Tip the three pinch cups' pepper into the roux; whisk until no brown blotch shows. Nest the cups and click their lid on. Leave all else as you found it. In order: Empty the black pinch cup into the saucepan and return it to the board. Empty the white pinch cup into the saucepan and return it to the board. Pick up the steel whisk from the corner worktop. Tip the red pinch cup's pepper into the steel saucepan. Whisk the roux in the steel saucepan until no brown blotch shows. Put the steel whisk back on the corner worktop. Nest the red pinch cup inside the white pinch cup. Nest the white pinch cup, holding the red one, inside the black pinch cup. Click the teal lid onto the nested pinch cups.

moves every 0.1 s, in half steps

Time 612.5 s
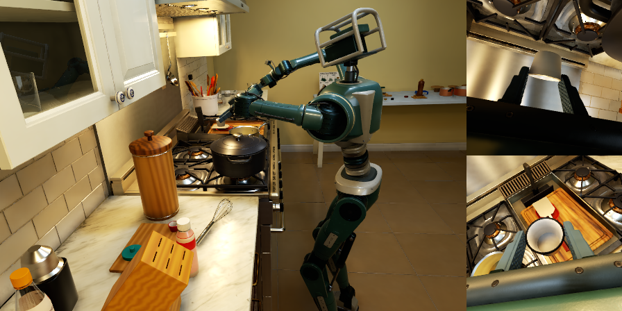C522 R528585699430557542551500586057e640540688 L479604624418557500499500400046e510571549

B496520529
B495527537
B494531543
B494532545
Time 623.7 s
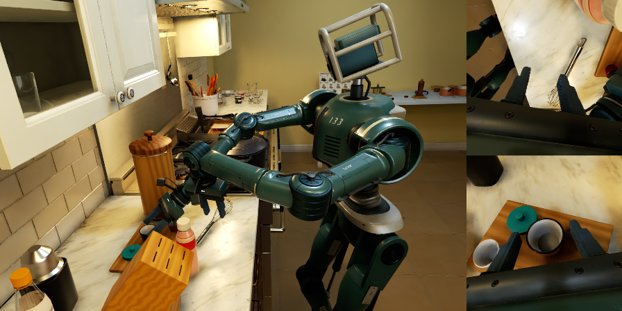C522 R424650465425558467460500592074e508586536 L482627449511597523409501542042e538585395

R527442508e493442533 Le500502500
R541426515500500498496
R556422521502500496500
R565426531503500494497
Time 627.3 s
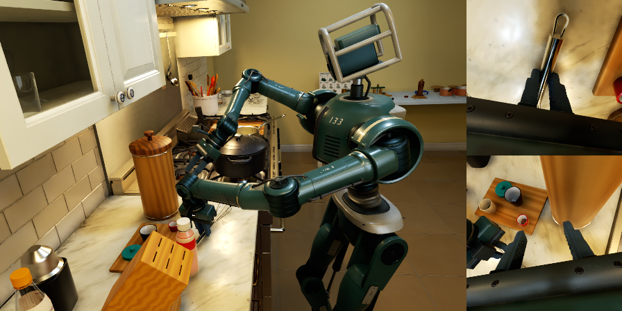C522 R456621505435570472460500592057e518554585 L469660472511596524410500544016e528599421

L500466500
L500444498498502502500
L501428492496502504500
L503408484493504509500
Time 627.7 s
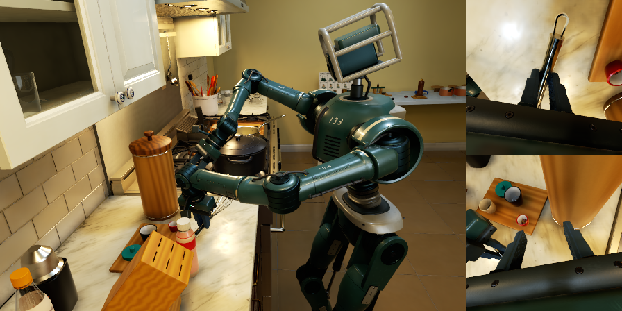C522 R456621505435570472460500592057e518554585 L470650471510597522410499545016e528594418

L506398475489506513500
L507392469485508515500
L509394467485510515500
L509394467485510517500
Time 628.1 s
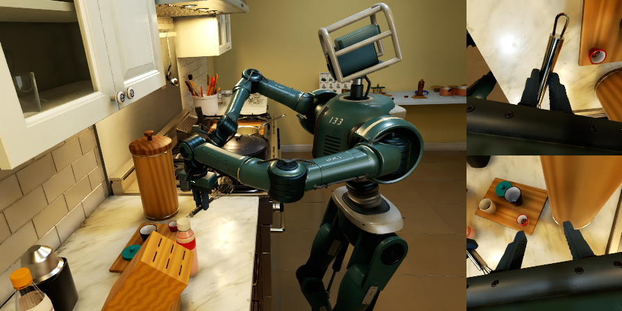C522 R456621505435570472460500592057e518554585 L471628465501599513413494550016e529582411

L509394467484510519500
L509392467482510522500
R497502492 L509392465482510522500
R487514459 L507394465480510522500
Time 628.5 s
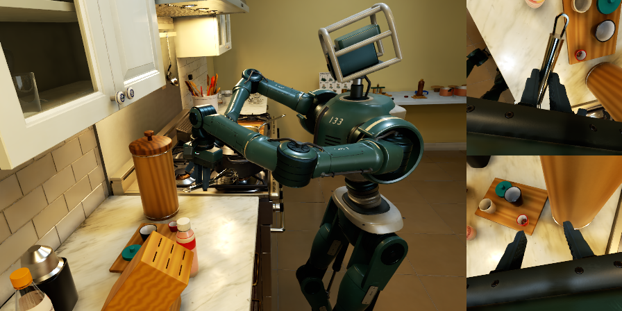C522 R456621504435570472460500592057e518554584 L473607458486599501418488557016e533570406

R475530422 L505390463478512526500
R470550406e458532405 L505390463474514528500
R473564412e464540407 L505392463473514532500
R475576420e471550412 L503388468467518539500
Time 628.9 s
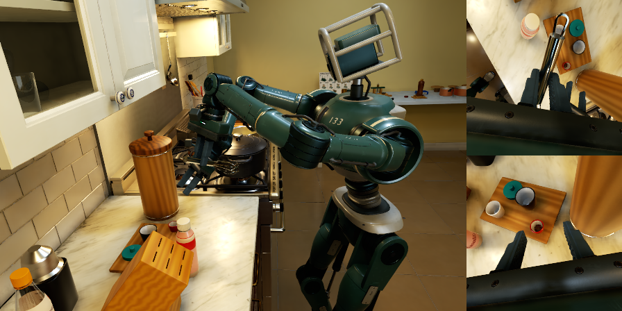C522 R451631488435571472460499592057e510560567 L475584451466593486427484567016e538557403

R478576432 L500390470463520543500
R486550457 L496402476460522545500
L491416487460522547500
R498500500498500500500 L486436503458522550500
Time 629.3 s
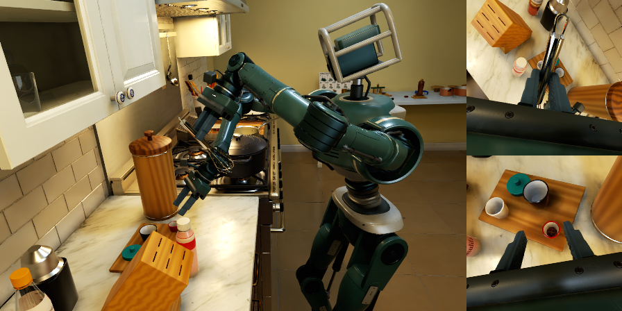C522 R448641478435571472460499592057e507568556 L474564446436571470444484581016e545548400

L481452516458522550500
L474474530458522548500
L471484541460522547500
L474494544467520539500
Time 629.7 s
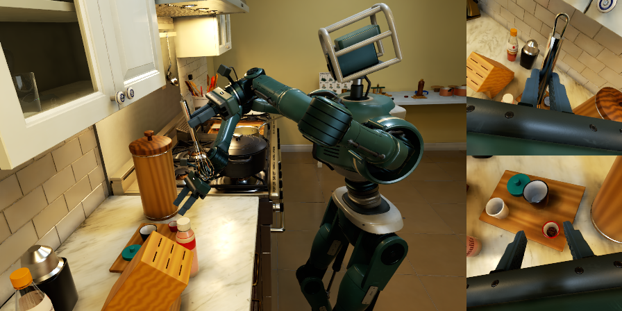C522 R448641478435571471460500591057e507568557 L469557451412534466462494592016e545546400

R500500500 L479500538476514530500
L490502521487508515500
hold
L500498500
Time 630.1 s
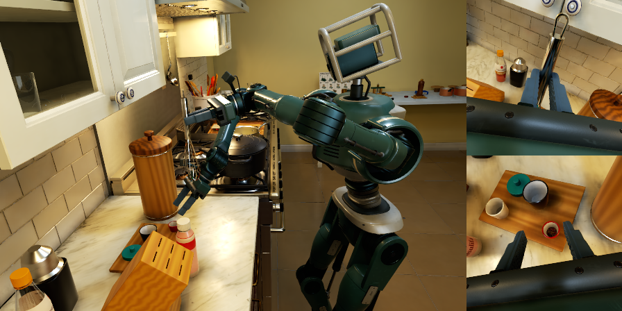C522 R448641478435571471460500592057e507568557 L466557456406518470470500595016e544547402

hold
R498504500500500500497
R490520501
R482536501500500500497
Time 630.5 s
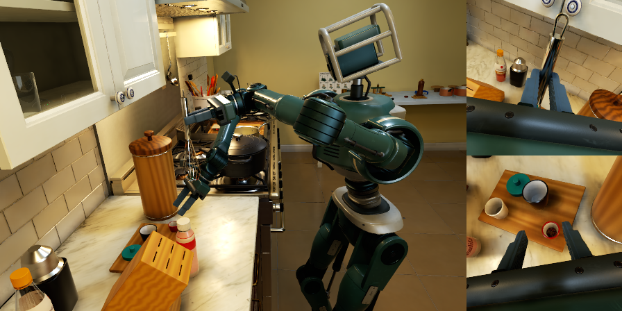C522 R447642478435570471460500592054e507569556 L466557456406518470470500595016e544547402

R478544500
R480542500
R484540497
R486536495e498522480
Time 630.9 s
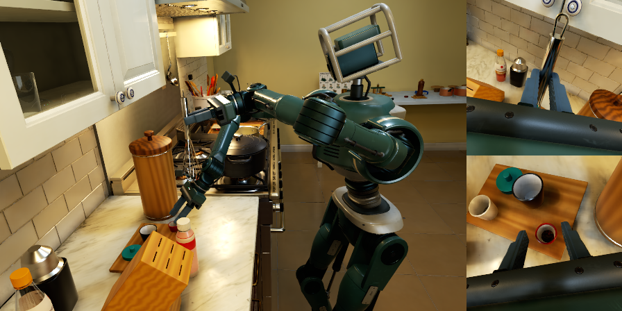C522 R443651478435571471460500591051e506576554 L466557456406518470469500595016e544547402

R490524495e499514482 Le502494502
R494512497
R498506500
hold
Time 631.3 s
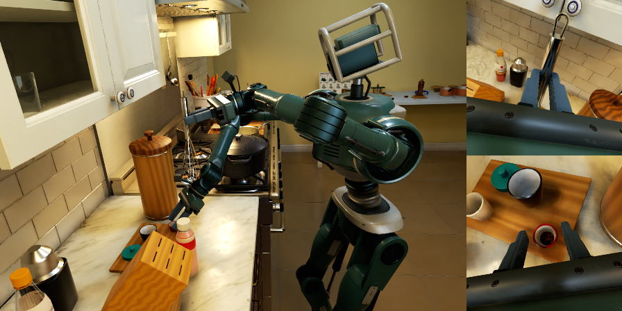C522 R442655477435571471460500591051e506578551 L466557456406518470469500595016e544546402

hold
R500498500500500500497
hold
hold
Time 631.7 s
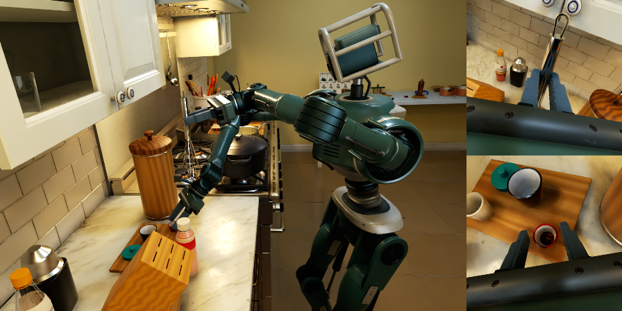C522 R441655477435571471460500591048e506578551 L466557456406518470469500595016e544546402

R500500500500500500497
hold
R500500500500500500497
hold
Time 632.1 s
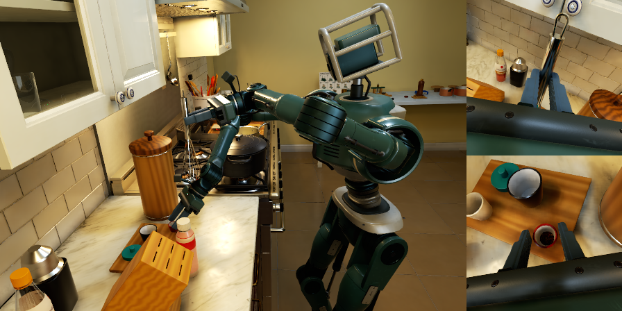C522 R441655477435571471460500591042e506578551 L466557456406518470469500595016e544546402

R500500500500500500497
hold
R500500500500500500497
hold
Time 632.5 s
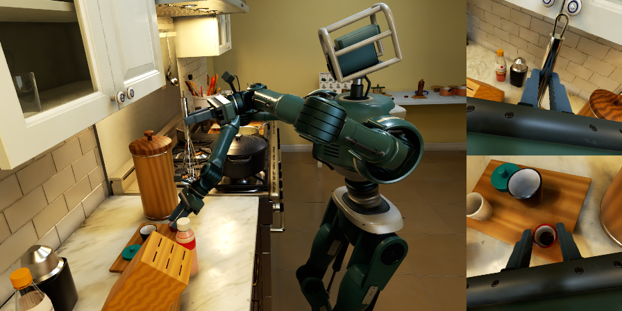C522 R441655477435571471460500591037e506578551 L466557456406518470469500595016e544546402

R500500500500500500497
hold
hold
hold
hold
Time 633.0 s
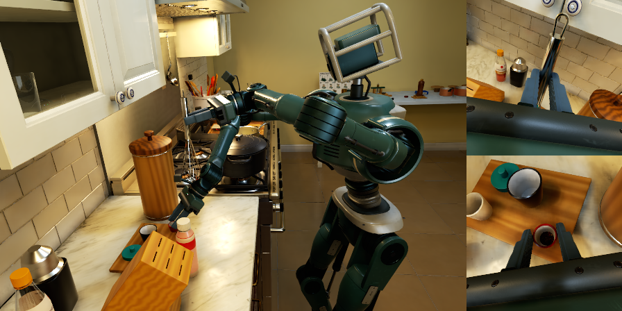C522 R441655477435571471460500591036e506578551 L466557456406518470469500595016e544546402

R500486500500500500495
R502468500
R506442501500494500500
R514424503500484500500
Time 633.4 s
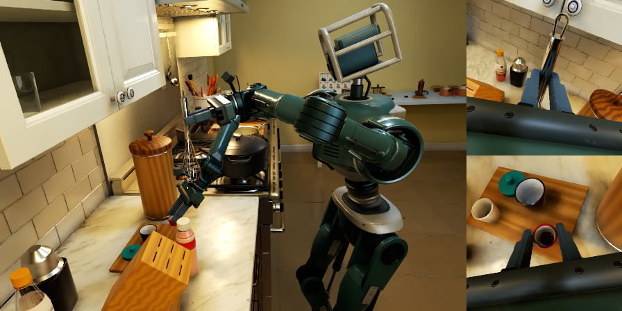C522 R442647477436570469457500590036e506574553 L466557456406518470469500595016e544546402

R527408506500470500500e514426549
R539404509502458500500e521420558
R545410510502454500500e525428558
R543420510500456500500e527442556
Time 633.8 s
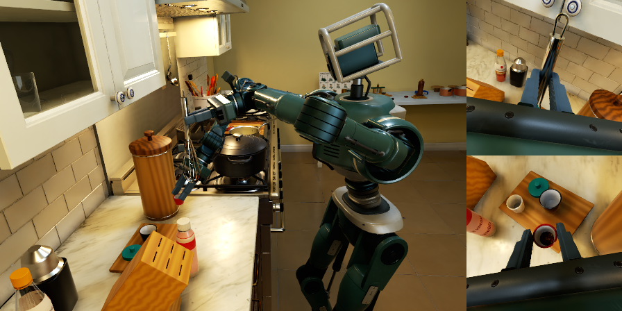C522 R450628479447571453433499575036e510559565 L466557456406518470469500595016e544546402

R539430509500460500500e522464552
R537436509500462498500
R539438509500460500500
R541440513500460500500
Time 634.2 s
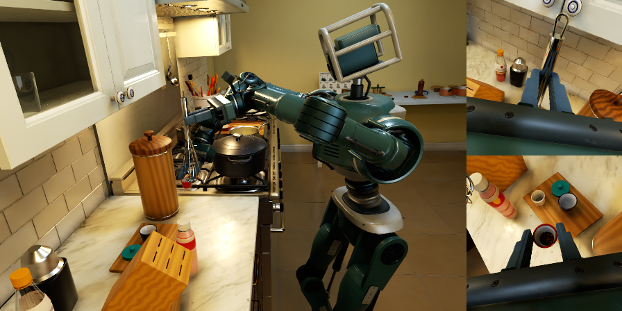C522 R458614481462570440416500554036e514555576 L466557456406518470469500595016e544546402

R547438514502456500500
R553434516502448500500
R562432519500440500500
R568434522500434500500
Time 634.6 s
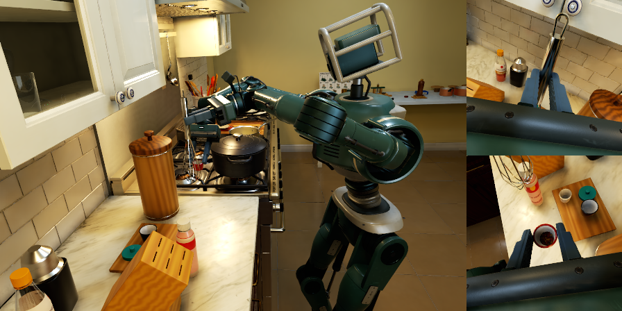C522 R469600485487571430402500519036e516561586 L466557456406518470469500595016e544546402

R570446524500432500500
R568460524500432500500
R556478521500442500500
R539490515502458500500
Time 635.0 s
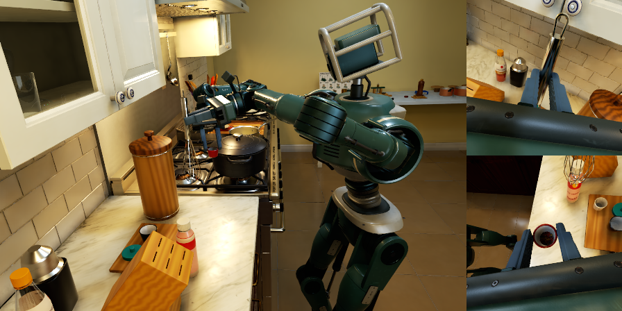C522 R482592490517570431403499476036e516566588 L466557456406518470469500595016e544546402

R521498506502478500500
hold
R502502500500498498500
hold
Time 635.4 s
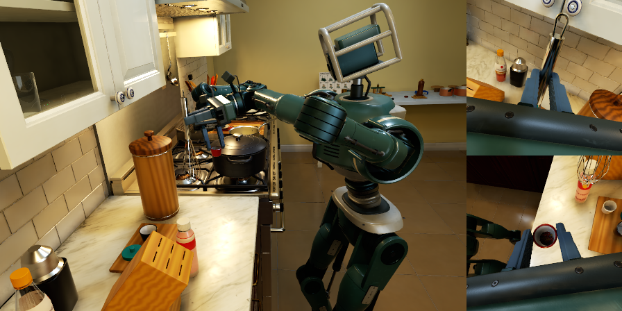C522 R484592490522570432405500469036e515566587 L466557456406518470469500595016e544546402

R500500500500500500500
R498500500
hold
hold
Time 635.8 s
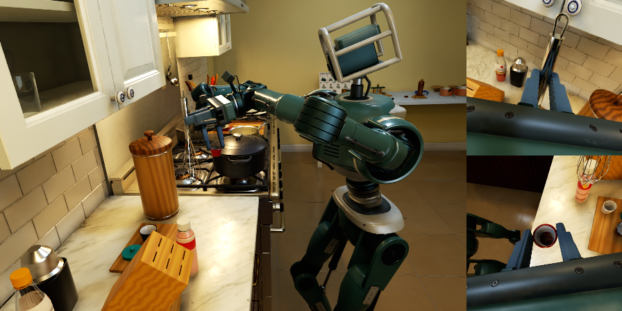C522 R484592490522571433405500469036e515566587 L466557456406518470469500595016e544546402

B500499499
B498495493
B496488484
B494481474
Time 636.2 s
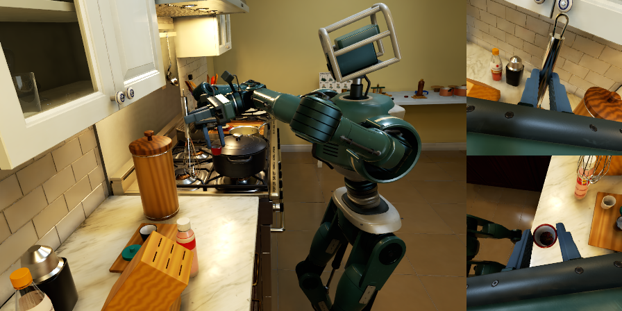C522 R484593496520571432404500472036e517566591 L466557462406518473472500596016e543546405

B493475466
B491470460
B490467456
B488465452
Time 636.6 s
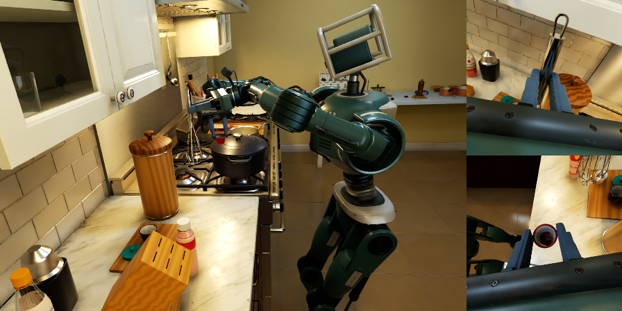C522 R486593524511571430401500484036e530567612 L464557493403518484484500599016e535546425

B488465451
B489466453
B490468456
B491472462
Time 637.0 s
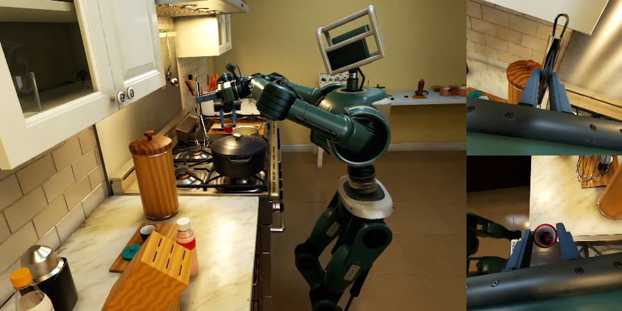C522 R494592554502570429400500497036e549567636 L468557526402518497497500600016e528546450

B493478469
B495483477
B497490486
B499495494
